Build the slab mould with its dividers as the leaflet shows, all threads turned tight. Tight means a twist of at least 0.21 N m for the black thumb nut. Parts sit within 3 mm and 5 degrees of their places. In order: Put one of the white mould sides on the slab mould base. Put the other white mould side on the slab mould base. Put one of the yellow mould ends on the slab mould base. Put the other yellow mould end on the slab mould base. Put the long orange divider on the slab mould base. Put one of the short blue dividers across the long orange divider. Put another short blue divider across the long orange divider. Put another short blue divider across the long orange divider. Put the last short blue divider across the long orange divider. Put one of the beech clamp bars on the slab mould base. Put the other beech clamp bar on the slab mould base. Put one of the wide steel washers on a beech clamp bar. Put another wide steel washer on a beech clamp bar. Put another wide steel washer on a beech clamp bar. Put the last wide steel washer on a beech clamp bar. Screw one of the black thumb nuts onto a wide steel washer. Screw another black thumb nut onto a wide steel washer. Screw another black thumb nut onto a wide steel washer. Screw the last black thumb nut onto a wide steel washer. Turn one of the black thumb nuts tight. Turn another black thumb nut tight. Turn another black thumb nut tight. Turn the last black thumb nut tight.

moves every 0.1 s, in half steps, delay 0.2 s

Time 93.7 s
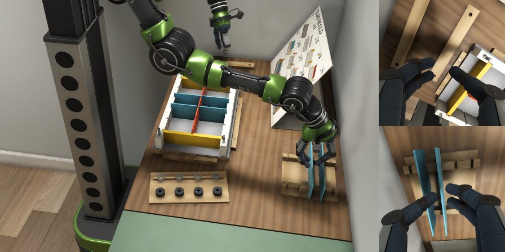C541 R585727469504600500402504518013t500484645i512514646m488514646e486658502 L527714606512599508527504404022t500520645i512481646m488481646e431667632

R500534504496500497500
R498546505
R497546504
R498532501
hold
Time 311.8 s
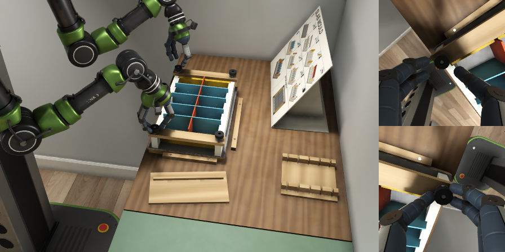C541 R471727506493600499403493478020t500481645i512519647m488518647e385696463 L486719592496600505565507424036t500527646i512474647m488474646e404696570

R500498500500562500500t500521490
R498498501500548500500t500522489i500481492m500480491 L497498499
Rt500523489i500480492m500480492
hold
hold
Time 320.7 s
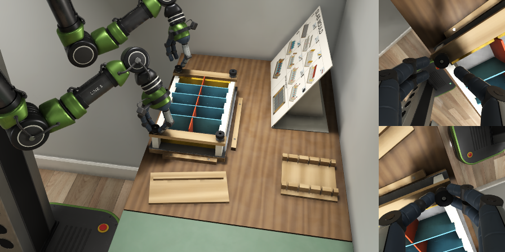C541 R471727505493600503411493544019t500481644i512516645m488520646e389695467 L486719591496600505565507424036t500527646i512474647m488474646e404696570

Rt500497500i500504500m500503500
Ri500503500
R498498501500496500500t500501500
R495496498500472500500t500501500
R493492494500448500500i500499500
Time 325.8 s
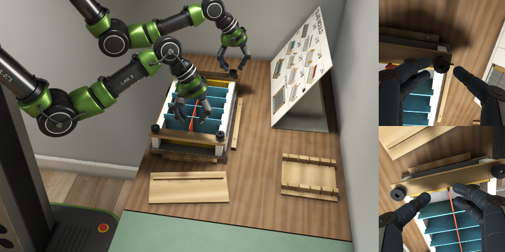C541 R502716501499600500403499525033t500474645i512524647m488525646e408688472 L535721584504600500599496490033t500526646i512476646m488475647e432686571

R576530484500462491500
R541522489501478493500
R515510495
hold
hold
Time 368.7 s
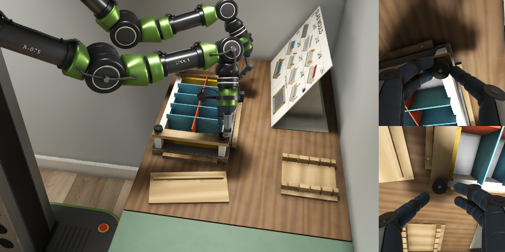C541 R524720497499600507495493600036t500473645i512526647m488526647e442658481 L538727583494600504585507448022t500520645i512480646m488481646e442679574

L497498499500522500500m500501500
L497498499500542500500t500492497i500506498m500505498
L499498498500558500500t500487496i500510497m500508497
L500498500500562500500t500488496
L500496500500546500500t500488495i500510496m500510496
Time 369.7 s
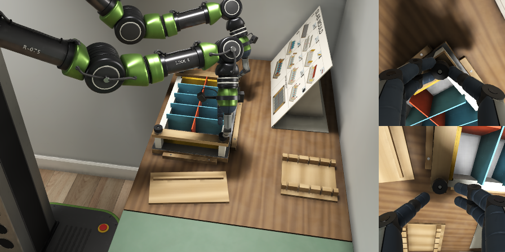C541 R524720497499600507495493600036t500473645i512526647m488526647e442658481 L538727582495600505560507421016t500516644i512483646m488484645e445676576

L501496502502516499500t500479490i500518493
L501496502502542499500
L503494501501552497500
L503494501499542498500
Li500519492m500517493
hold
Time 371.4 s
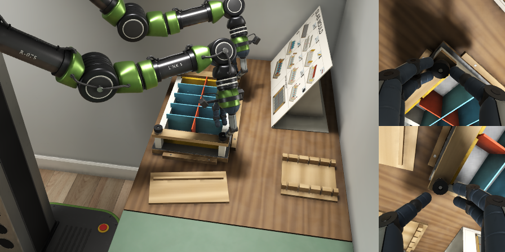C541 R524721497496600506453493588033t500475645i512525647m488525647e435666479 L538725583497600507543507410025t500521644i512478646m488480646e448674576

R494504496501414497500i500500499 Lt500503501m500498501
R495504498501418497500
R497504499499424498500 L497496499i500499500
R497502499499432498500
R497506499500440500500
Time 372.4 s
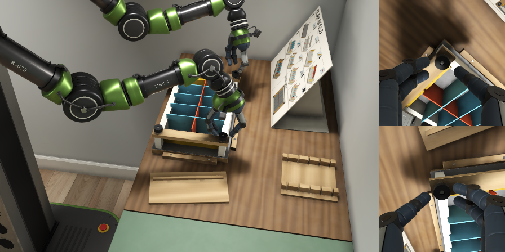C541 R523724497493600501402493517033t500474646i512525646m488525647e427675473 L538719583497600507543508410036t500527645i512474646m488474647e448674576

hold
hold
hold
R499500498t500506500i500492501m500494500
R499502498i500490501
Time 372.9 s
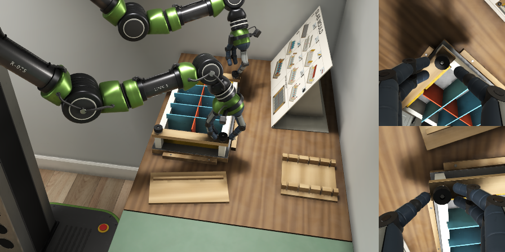C541 R523727497493600501401493516033t500474646i512525646m488525647e427676472 L538720583497600507543508410036t500527645i512474646m488474647e448674576

Ri500494500m500494499
Rt500506500i500494500m500494500
Rt500503499i500496499m500497499
R497498499500504500500t500510496i500490497m500493498
R499498498500522500500t500513494i500487495m500490496
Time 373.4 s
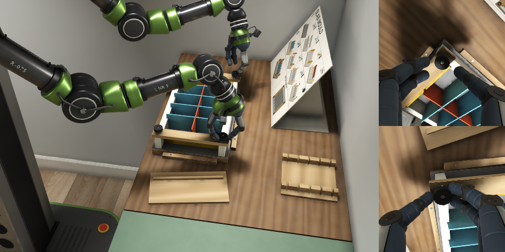C541 R523727497493600501401493516020t500481646i512518647m488518647e427676472 L538719583497600507543508410036t500527645i512474646m488474647e448674576

R499498498500542500500t500514494m500490496
R500498500500558500500t500512495
R500496500501562497500t500513495i500487495
R500496500501548497500t500516494i500485494m500489496
Rt500518492i500483493m500486495
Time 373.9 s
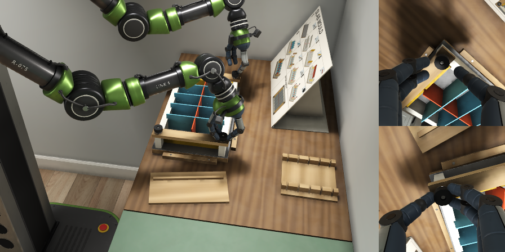C541 R523727496493600503409493540017t500483644i512516647m488517646e429674474 L538719582497600507543508410036t500527645i512474646m488474647e448674576

Rt500519491i500483493m500484494
R500496504500506500500m500483493
Rt500519491
R500496504i500482492
hold
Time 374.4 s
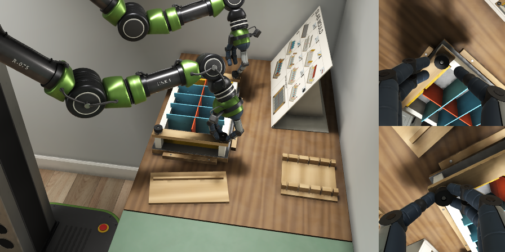C541 R523727496494600504414493550016t500483644i512516646m488517646e429673475 L538719582497600507543508410036t500527645i512474646m488474647e448674576

R500496504502518499500t500520491m500482493
R500496504502542499500t500521490i500481492
R502496504502554499500m500481492
R502496504
R503496505499524498500i500483493m500479491
Ri500487494
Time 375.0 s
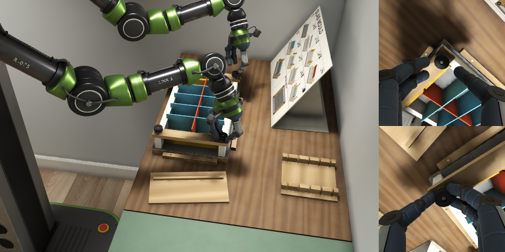C541 R523727496494600505425493565015t500483644i512513646m488518646e431671476 L538719582497600507543508410036t500527645i512474646m488474647e448674576

hold
hold
R503496505502528499500t500520491i500489495
R506496508502550499500
R508496507502550499500
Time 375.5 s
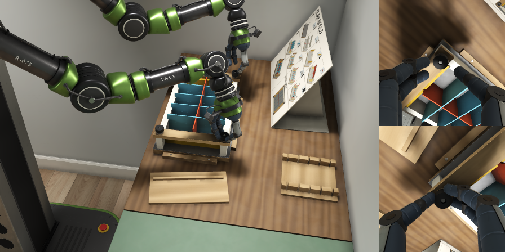C541 R523728496495600505429493570014t500483644i512511645m488518646e432670477 L538719582497600507543508410036t500527645i512474646m488474647e448674577

hold
hold
hold
hold
hold
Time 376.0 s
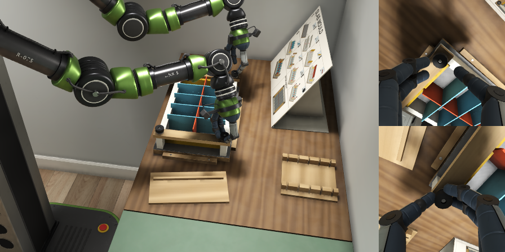C541 R523728496496600506447493584015t500483644i512511645m488519646e435666478 L538719582497600507543508410036t500527645i512474646m488474647e448674576

Rt500511496i500494498m500488496
Rt500501500i500499500m500499500
Rt500498500i500501500m500501500
Rt500497500i500502500m500503500
Rt500497500i500502499m500504500
Rt500495500i500507499m500504500
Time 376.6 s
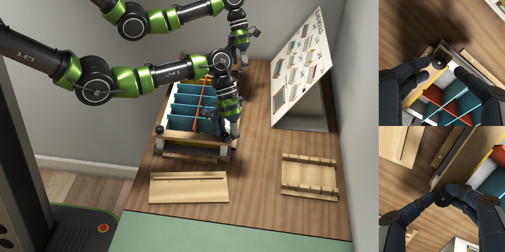C541 R524727496496600506447493585019t500481644i512515646m488520647e435666478 L538719582497600507543508410036t500527645i512474646m488474647e448674577

Rt500494501i500509500
Ri500509500
Rt500498501
Ri500501500
R494496496500488500500
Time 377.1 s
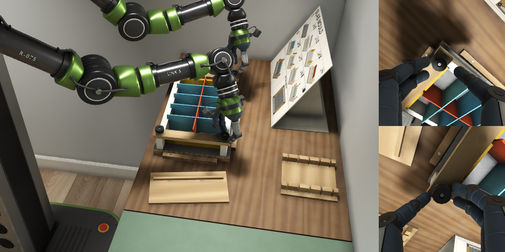C541 R525727497497600506448493585033t500474645i512525646m488524647e436666479 L538720583497600507543508410036t500527645i512474646m488474647e448674577

R492494497500468500500
R492494497500458500500
hold
hold
hold
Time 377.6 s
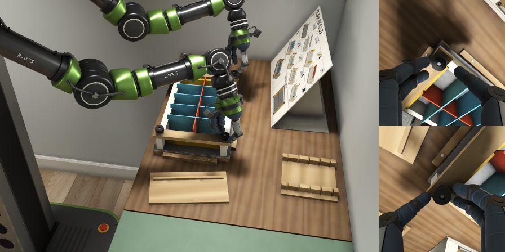C541 R524727497495600506435493576033t500474646i512525646m488524647e434668478 L538720583497600507543508410036t500527645i512474646m488474647e448674576

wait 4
R496500497t500503500i500498501m500497500
R499502498t500510500i500490501m500490500
Rt500507498i500496499m500495499
R499500498t500502500i500497500m500498500
Rt500502499i500498499m500498499
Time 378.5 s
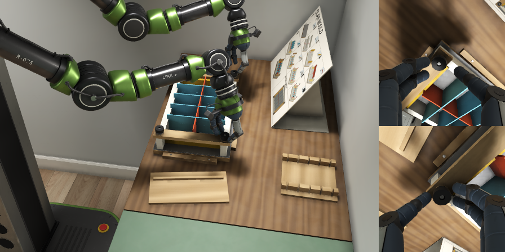C541 R524727497495600505432493573028t500477646i512523647m488522647e433669477 L538719583497600507543508410036t500527645i512474646m488474647e448674576

R497498499500504500500t500513496i500490497m500490497
R497498499500518500500t500523491i500482494m500482494
R499498498500534500500t500527487i500480492m500479492
R499496498500548500500
R500496500500552500500
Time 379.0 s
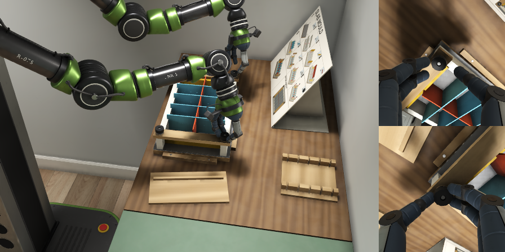C541 R524727497496600506438493578016t500483645i512516646m488517646e434668478 L538719583497600507543508410036t500527645i512474646m488474647e448674576

R500496500499540498500t500524488
R500496500499524498500t500523489
hold
hold
hold
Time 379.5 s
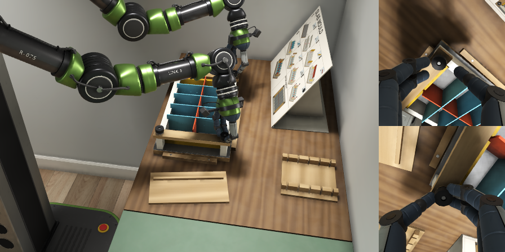C541 R524727496497600506458493590015t500484644i512515645m488517646e437664479 L538719582497600507543508410036t500527645i512474646m488474647e448674576

R503496501502530499500
R503496501502552499500
R503496501502552499500
hold
hold
hold
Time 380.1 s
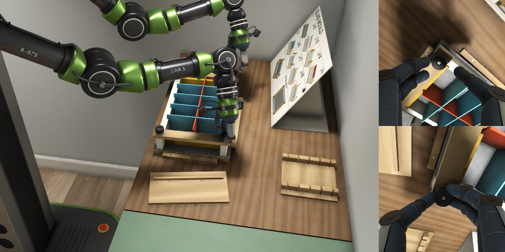C541 R524727496498600507477493597015t500483644i512515645m488517646e440660480 L538719582497600507543508410036t500527645i512474646m488474647e448674576

hold
hold
R505496502501532497500
R504496500501554497500t500522490i500484494m500479491
R504496500499554498500
Rt500523489i500483493m500480492
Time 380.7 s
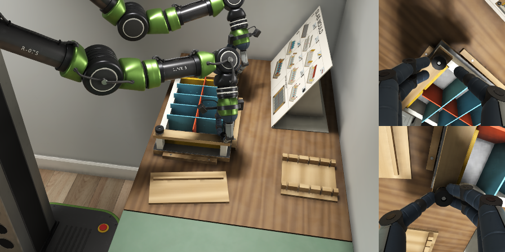C541 R524727496498600507482493598016t500483644i512515645m488517646e441659480 L538719582497600507543508410036t500527645i512474646m488474647e448674576

hold
R511496499501508497500
hold
Ri500488494m500480492
Rt500512496i500494498m500490497
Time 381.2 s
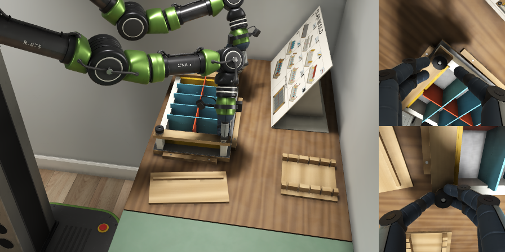C541 R523728496499600506504494600014t500483644i512511645m488518646e445653482 L538719583497600507543508410036t500527645i512474646m488474647e448674577

Rt500499500i500499500m500499500
Rt500498500i500502500m500501500
Rt500498500i500503500m500503500
R512496497t500498500i500505500m500504500
R512494497t500495500i500511501m500505500
Rt500494500i500514502
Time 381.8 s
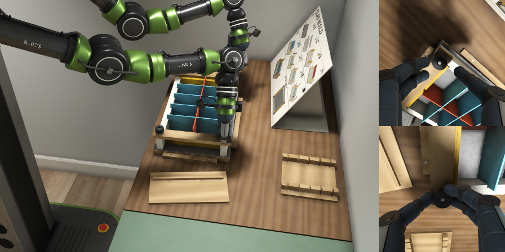C541 R523728497500600507505493600019t500480644i512512644m488520647e445653482 L538719583497600507543508410036t500527645i512474646m488474647e448674577

Rt500495501i500516503
Rt500498501i500513502
Ri500503501
R490494498500482500500i500498500
R485492501500452500500
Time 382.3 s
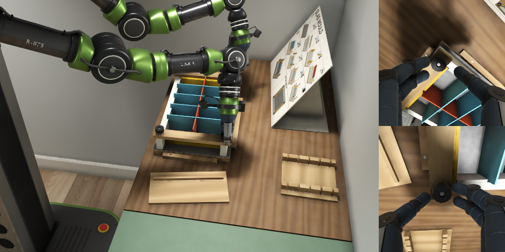C541 R526727497501600507505493600035t500474645i512528647m488524647e446652482 L539720583496600507543508410036t500527645i512474646m488474647e448674576

R485492501500422500500
R489496501500404500500
R496496497500414500500
R498498496499442498500
hold
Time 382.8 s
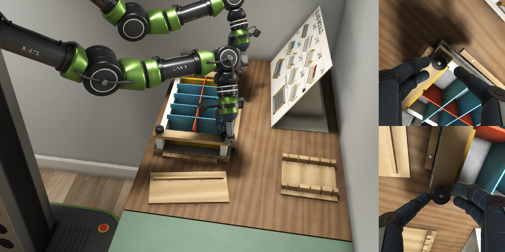C541 R524726497498600507473493596033t500474645i512525647m488524647e439661480 L538719583497600507543508410036t500527645i512474646m488474647e448674576

hold
hold
hold
R496500497t500504500i500496500m500496500
R498502496t500510500i500489500m500495500
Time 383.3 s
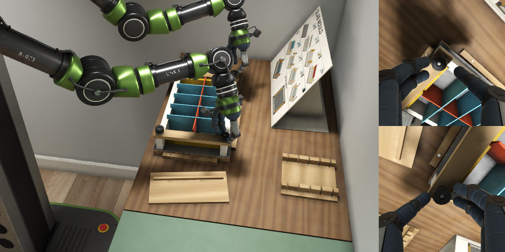C541 R524727497497600506449493586033t500474645i512525647m488524647e435666479 L538719583497600507543508410036t500527645i512474646m488474647e448674576

Rt500505500i500490500m500495500
Rt500505500i500495500m500495500
R497500499t500499500m500495500
R497500499500504500500m500495500
R497500499500522500500t500510496i500491497m500494497
R499500498500540500500t500518493i500486495m500490496
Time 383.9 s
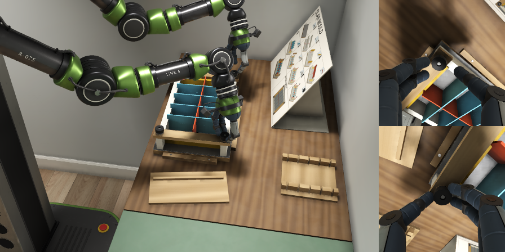C541 R524727497497600506449493586021t500480646i512518647m488519647e435666479 L538719583497600507543508410036t500527645i512474646m488474647e448674576

R498498496500556500500t500519492m500490495
R499498498502558499500i500486495m500490496
R499496498502544499500t500519492i500484494m500488495
R500496500500526500500t500521491i500482493m500485495
R502496499500512500500t500522489i500481492m500483493
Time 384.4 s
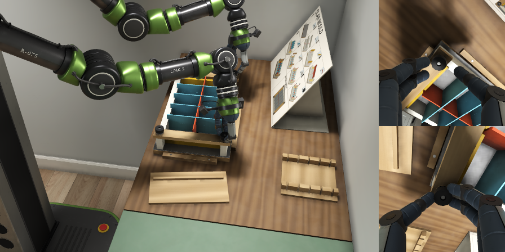C541 R524727496498600507472493596016t500483644i512516646m488517646e439661480 L538719582497600507543508410036t500527645i512474646m488474647e448674576

hold
Rt500522490i500482493
Ri500482492
R502496499501514497500
R504496498501534497500
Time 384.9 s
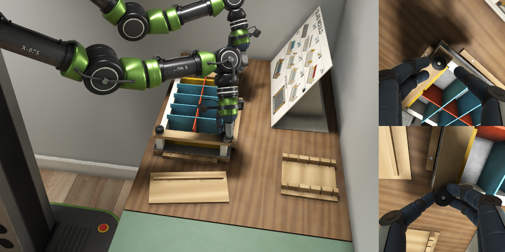C541 R524727496498600507482493598016t500483644i512515646m488517646e441659480 L538719583497600507543508410036t500527645i512474646m488474647e448674576

R504496498501544497500
hold
hold
Rt500523489i500482492m500480492
hold
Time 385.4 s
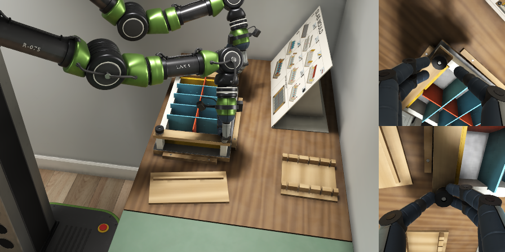C541 R523727496500600507500493600016t500483644i512514646m488518646e444655481 L538719583497600507543508410036t500527645i512474646m488474647e448674576

hold
R511496499501524497500
R513496498501542497500
R513496498501542497500e553408513
R514494496e540428510
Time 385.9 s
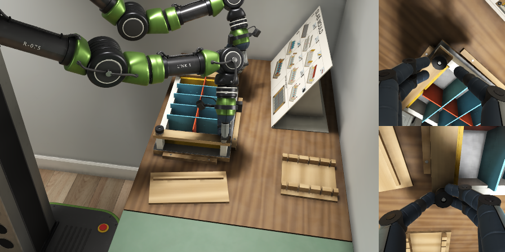C541 R523728496500600507509493599015t500483644i512512645m488518646e446651482 L538719583497600507543508410036t500527645i512474646m488474647e448674576

R515494495e524456504
R515494495501506497500e513474500
hold
hold
Ri500487494m500481493
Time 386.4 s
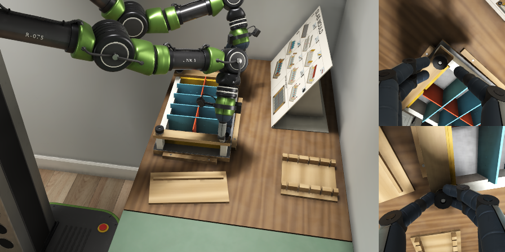C541 R523728497500600507520493598014t500483644i512510644m488518646e450643483 L538719583497600507543507410036t500527645i512474646m488474647e448674577

Rt500512495i500493497m500490497 L503492507501498497500
Rt500499500i500499500m500499500 L508476523501496493500
R514494496500500496500t500499500i500501500m500501500 L512458539503492488500
R507494497500494496500t500498500i500502500m500503500 L516442552504490480500
R496492497501492497500t500499500i500501499m500505500 L515438555506490480500
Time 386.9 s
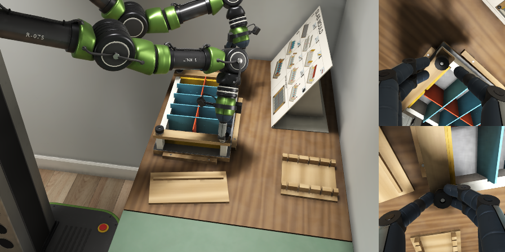C541 R524727497501600507520493598020t500479645i512514646m488518646e450643483 L539716586500600507545507411036t500527645i512474646m488474647e448674578

R490484498t500496500i500507499m500507500 L510438553505490482500
R488472499t500494500i500509499 L505450539505494487500
R490460498t500493500i500510500 L500468524503496492500
R495450489t500497501i500506501
R503438470501506497500i500502501
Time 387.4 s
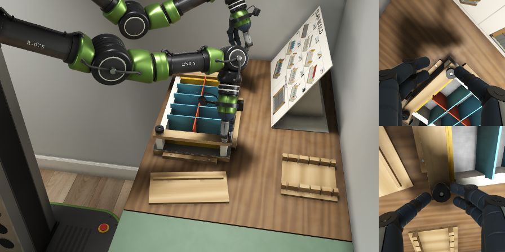C541 R524725497501600507517493598032t500474645i512522645m488525646e446652481 L542707595510599510550504414036t500527645i512474646m488474647e447675581

R515434438502512495500m500501501
R527434399503518492500t500501500
R537438367504522489500
R543446347503526488500
R545454342503526488500
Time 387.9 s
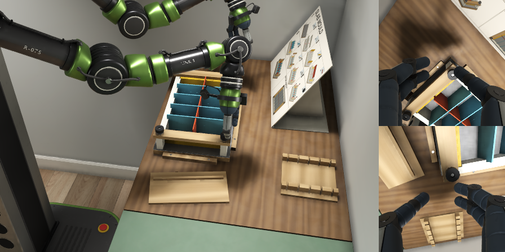C541 R527713487505600508523491597037t500472646i512526646m488527647e444656477 L542706596511599511551504414036t500527645i512474646m488474647e447674581

R544464344502526486500
R539478362501524488500
R530496386499522489500
R521506419500516491500
R511508453
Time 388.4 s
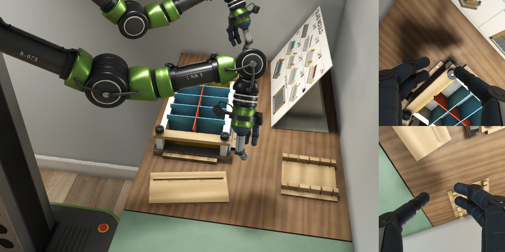C541 R537706457515599508538487591036t500473646i512526646m488527647e448655462 L542706596511599511551504414036t500527645i512474646m488474647e447674581

hold
hold
hold
hold
hold
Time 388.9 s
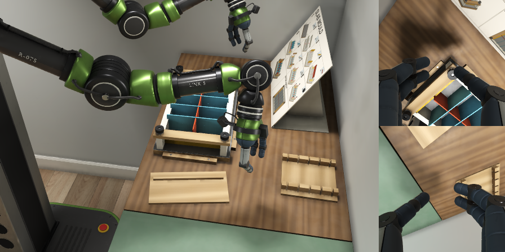C541 R539707449518598507543485589036t500473646i512526646m488527647e450653457 L542706596511599511551504414036t500527645i512474646m488474647e447674581

hold
hold
hold
hold
hold
